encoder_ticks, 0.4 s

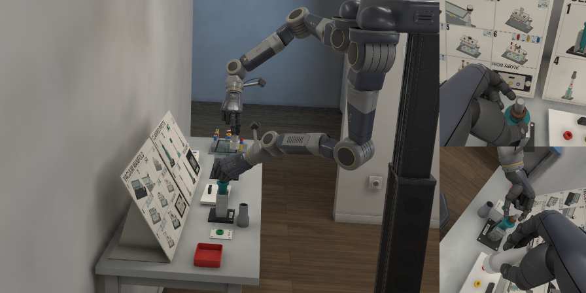R joints 57 92 -130 69 -27 58 70, 454 -319 276, 0 0 -100, 2 100 0, 16, tips 14 29 124, 23 59 125, 6 61 125, -11 43 56, -22 42 51. L joints -75 17 37 64 132 34 -76, 480 -141 160, 27 -59 -76, -90 -43 0, 22, tips 15 -21 124, 15 -73 125, 6 -43 74, -10 -40 66, -22 -39 59. Torso joints 806. Base. Camera 365 1765 831, 7 -96 -28, -100 -8 3
2699,3092,566,2836,1741,2709,2850,16,14,29,124,23,59,125,6,61,125,-11,43,56,-22,42,51,1197,2242,2470,2773,3547,2436,1182,22,15,-21,124,15,-73,125,6,-43,74,-10,-40,66,-22,-39,59,806,0,0,2048

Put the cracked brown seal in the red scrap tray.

2699,3093,566,2836,1741,2709,2850,1,16,43,120,22,53,123,7,55,123,-11,44,55,-21,41,51,1203,2253,2470,2744,3516,2417,1210,23,15,-20,124,15,-73,125,6,-44,75,-10,-40,66,-21,-39,59,806,0,0,2048
